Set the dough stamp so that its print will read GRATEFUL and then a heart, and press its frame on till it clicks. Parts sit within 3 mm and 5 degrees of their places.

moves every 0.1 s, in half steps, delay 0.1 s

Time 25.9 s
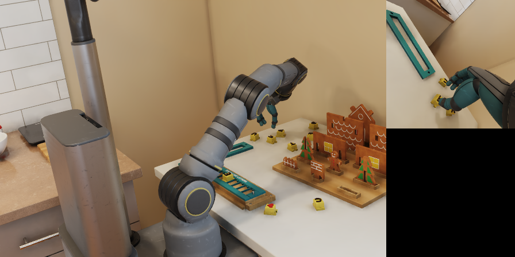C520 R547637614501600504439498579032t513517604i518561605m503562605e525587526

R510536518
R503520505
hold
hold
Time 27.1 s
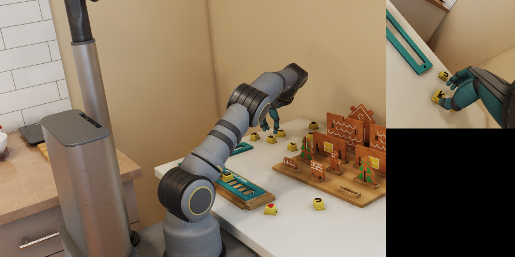C520 R548642616500600500443500582032t513517604i518561605m503562605e525591529

R500536497t500503500i500497500m501497500
R500528497t500505500i500495500m501495500
R502520499t500505500m500495500
Rt500504500i500495500m500495500
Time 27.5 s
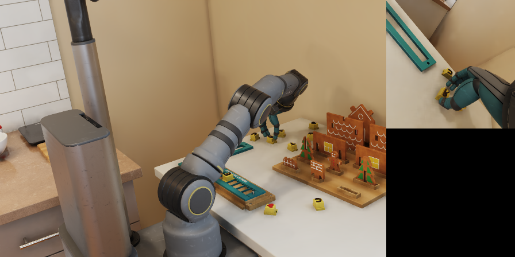C520 R548647616500600500443500582027t513520604i518559605m504559605e526591529

Rt500504500i500495500m500495500
Rt500504500
Rt500504499i499498499m500499499
Rt501512496i499493497m500497498
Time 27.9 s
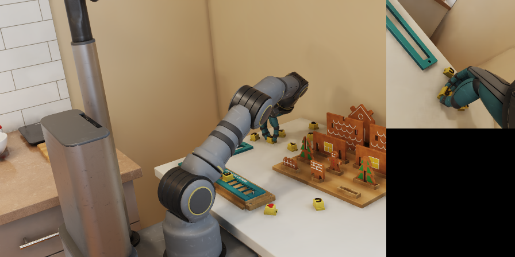C520 R548648616500600500443500582019t513523605i518554606m504554606e526592529

Rt502519494i499489496m500495498
R499496498t502519494i500488496m500494498
R499484498i500487496m500493498
R499466496500496500500t501518494
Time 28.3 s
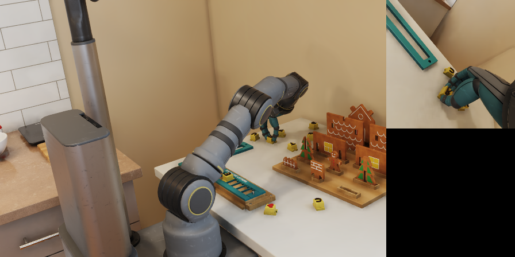C520 R548648616500600500443500582017t513525604i518554605m503554605e526592529

R495434486506486498500
R489406466513474494500
R476396431521458485500
R461404395527446479500
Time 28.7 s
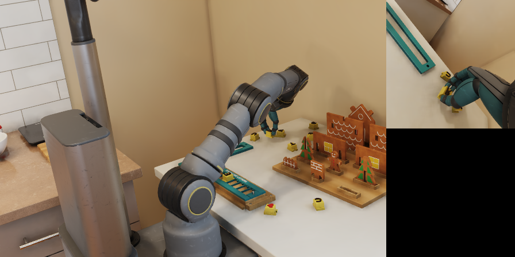C520 R547639614502600504437498577017t513524604i519553605m503554605e525586525

R449434365523434477500
R439462347516426477500
R438484341503422481500
R437494339493418483500
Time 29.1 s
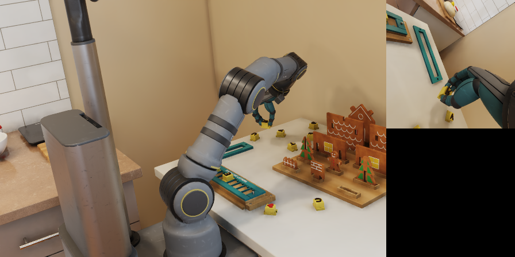C520 R542628598510598517417498556017t513524604i519553605m503554605e520575511

R438500341487416485500
R439500340484414487500
R439500340480416492500
R440500337478418496500
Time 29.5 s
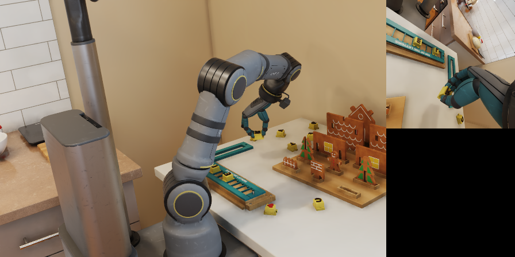C520 R532628571512598518401510511017t513524604i519553605m503554605e505564500

R440502337472422502500
R441508339470426509500
R446522353470436513500
R451536371474448516500
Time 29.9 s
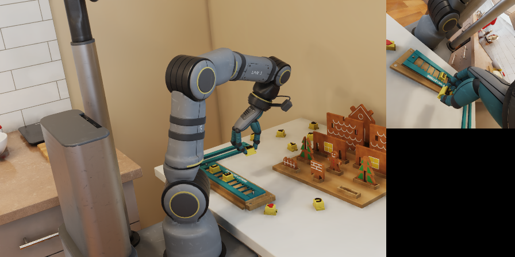C520 R523629546506599509405509469017t513524604i519553605m503554605e489561499

R466546409482464513500
R481546445489478508500t502519493
R492534474
hold
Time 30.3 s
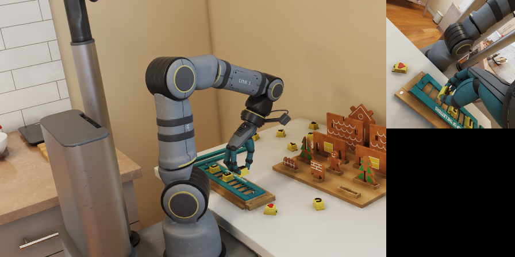C520 R518634532500600501412501452017t513525604i519553605m503554605e484561499

hold
hold
R502500499
hold
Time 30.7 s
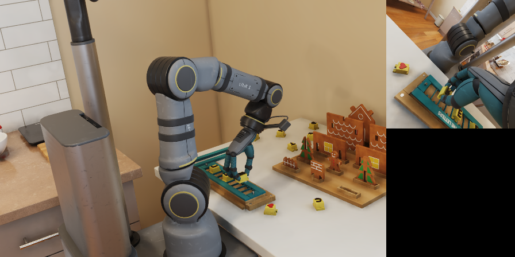C520 R517637531500600500413499450017t513525604i519554605m503554605e484561499

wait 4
R502508499502502499500
R503518500502504499500
R503524500
R503526500
R502522499
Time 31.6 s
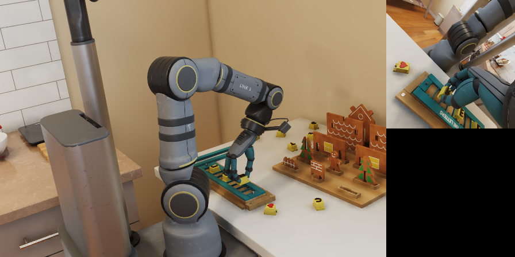C520 R517639531500600500413500451017t513525604i519554605m503554605e486561499

R502520499
R502516499
R502514499
R502510499
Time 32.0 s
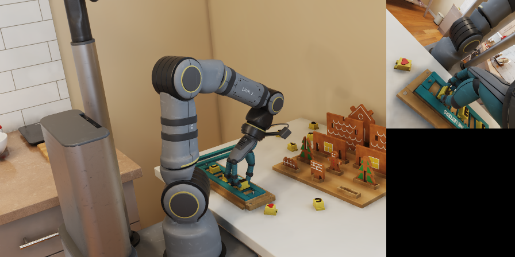C520 R517642531500600500412500452017t513525604i519554605m503554605e488561499

hold
hold
hold
hold
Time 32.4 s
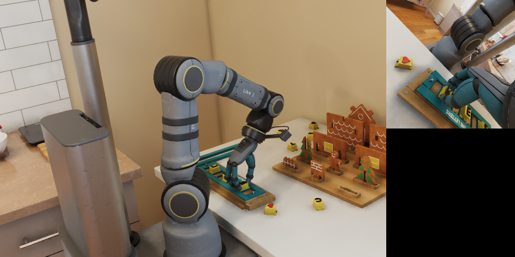C520 R517643531500600500413500452017t513525604i519554605m503554605e488561499

R502502499t501510497i499494498m500496498
Rt500501500i500499500m500499500
Rt500499500i500501500m500501500
R503498500t500499500i500502500m500502500
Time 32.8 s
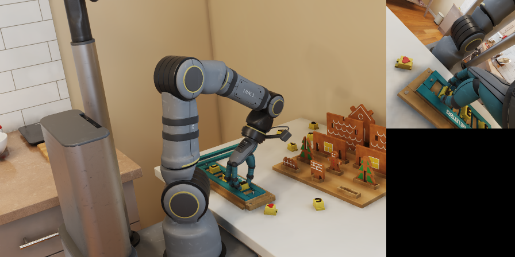C520 R517644531500600500413500452020t513522604i519555605m503555605e488561499

R503496500t500499500i500502500m500503500
R503490500t500498500i500503500m500503500
R500482500t500495500i500505500m500505500
R501470504500502500500
R502454528507514495500
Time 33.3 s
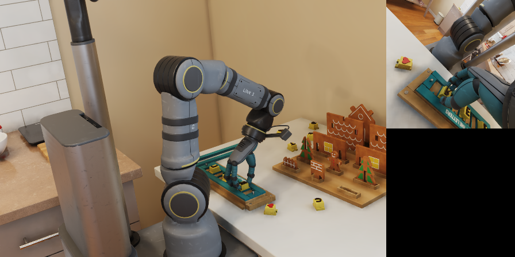C520 R518642531500600500413500452028t512519604i518559605m503560605e487561499

R507442559515528490500i499502500
R511448592531544485500
R515462616546558482500
R525480629551570486500
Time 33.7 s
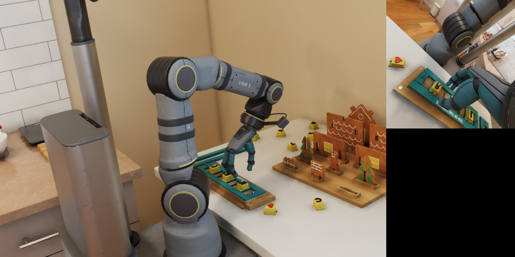C520 R518634540506599509407509465032t512517604i518562605m503561605e483561499

R534490635550580494500
R546494636542586507500
R558498632536592516500
R571498626530594523500
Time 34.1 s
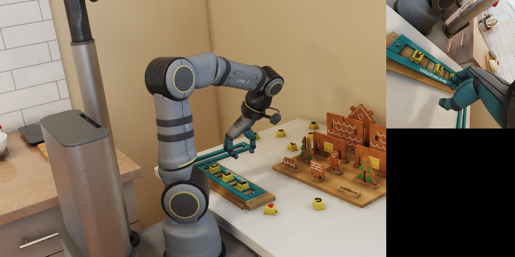C520 R523632561516595528401515508032t512517604i517562605m503561605e488561499

R585500619526596526500
R598500609518596529500e602522492
R611500603507594531500e610532501
R621500593491588536500e621548523
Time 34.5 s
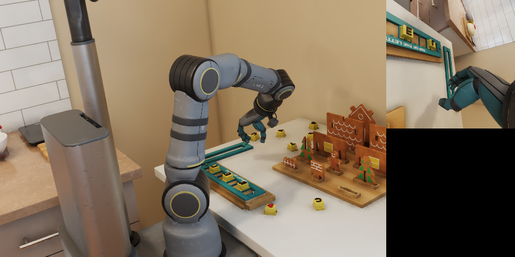C520 R533632578518593531413501550032t512517604i517562605m503561605e498562499

R627506587474580540500e623564553
R625524578463570541500
R613542567462560536500
R584554546470544526500
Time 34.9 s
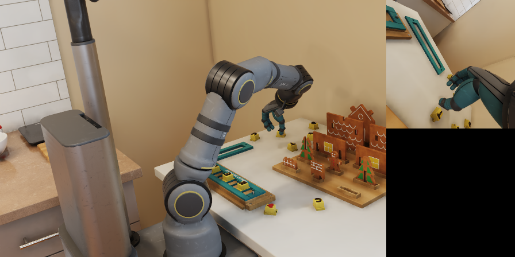C520 R553633593507599512447494584032t512517604i517562605m503561605e521574508

R551552528480530514500
R525538512
hold
hold
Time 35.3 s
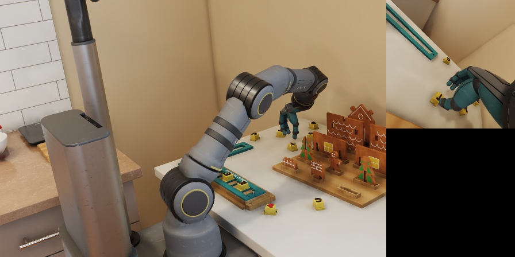C520 R561640597500600500461500592032t512517604i517562605m503561605e526580514

R502504499
hold
hold
hold
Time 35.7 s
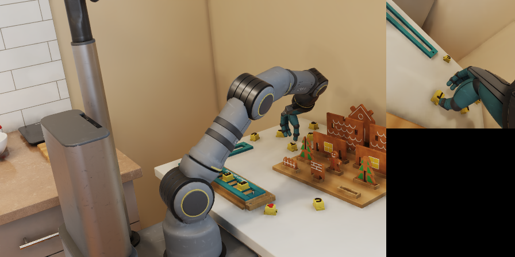C520 R561641597500600500462500592032t512517604i517562605m503561605e526581514

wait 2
R502512499500502500500
R500526497
R500536497
R502536499t500503500i500497500m500497500
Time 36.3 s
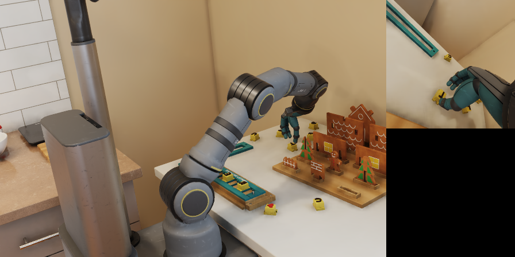C520 R561644597500600500462500593032t512517604i517562605m503561605e526581514

R500528500t500505500i500495500m500495500
R500520500i500495500m500495500
Rt500504500i500495500m500495500
Rt500504500i500495500m500495500
